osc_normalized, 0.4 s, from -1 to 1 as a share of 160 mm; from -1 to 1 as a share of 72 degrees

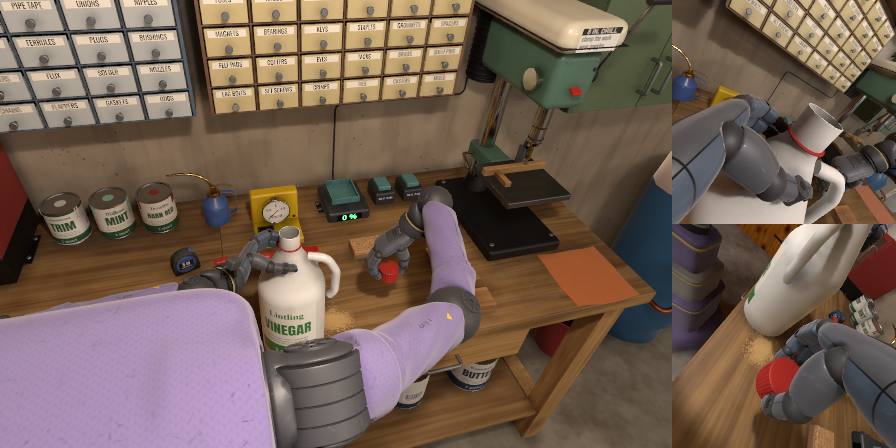R 448 -525 166, 1 -10 -100, 16 98 -9, 38, tips 17 13 105, 26 66 107, 7 66 107. L 430 -288 284, 1 -96 -26, -100 0 -1, 61, tips 17 -3 106, 26 -80 106, 7 -80 106. Camera -219 -194 918, 73 -22 -64, -26 -97 4

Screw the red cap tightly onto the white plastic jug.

[-0.014, 0.205, 0.522, -0.016, 0.001, 0.318, 0.43, 0.000, 0.000, 0.000, 0.000, 0.000, 0.000, 0.000, 0.000, 0.000, 0.000, 0.000, 0.000, 0.000, 0.000, 0.000, -0.12, 0.000, 0.000, 0.000, 0.000, 0.000, 0.000, 0.000, 0.000, 0.000]
